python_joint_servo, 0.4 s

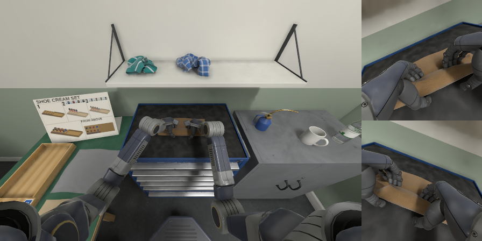R joints -25 24 17 93 3 -71 16, 565 -53 986, 8 34 -94, 100 -5 7, 55, tips 15 11 124, 21 82 125, 4 82 125, -13 82 122, -28 84 109. L joints 23 34 -50 89 22 -65 36, 574 41 986, 5 -34 -94, -100 5 -7, 56, tips 15 -11 124, 21 -82 125, 4 -83 125, -12 -83 122, -27 -84 109. Torso joints 686. Base. Head 0 46. Camera 115 1 1548, 70 0 -72, 0 -100 0
right.servo_j([-0.441, 0.410, 0.292, 1.616, 0.048, -1.241, 0.286])
right.gripper.move(0.055)
right.move_thumb(0.015, 0.011, 0.124)
right.move_index(0.021, 0.082, 0.125)
right.move_middle(0.004, 0.082, 0.125)
right.move_ring(-0.013, 0.082, 0.122)
right.move_little(-0.028, 0.084, 0.109)
left.servo_j([0.398, 0.596, -0.878, 1.548, 0.385, -1.136, 0.620])
left.gripper.move(0.056)
left.move_thumb(0.015, -0.011, 0.124)
left.move_index(0.021, -0.082, 0.125)
left.move_middle(0.004, -0.083, 0.125)
left.move_ring(-0.012, -0.083, 0.122)
left.move_little(-0.027, -0.084, 0.109)
torso.move(0.686)
base.move(0.000, 0.000, 0.000)
head.move(0.002, 0.798)

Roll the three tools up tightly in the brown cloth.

right.servo_j([-0.444, 0.404, 0.290, 1.610, 0.039, -1.228, 0.288])
right.gripper.move(0.056)
right.move_ring(-0.013, 0.083, 0.122)
right.move_little(-0.028, 0.085, 0.109)
left.servo_j([0.398, 0.587, -0.880, 1.540, 0.379, -1.123, 0.618])
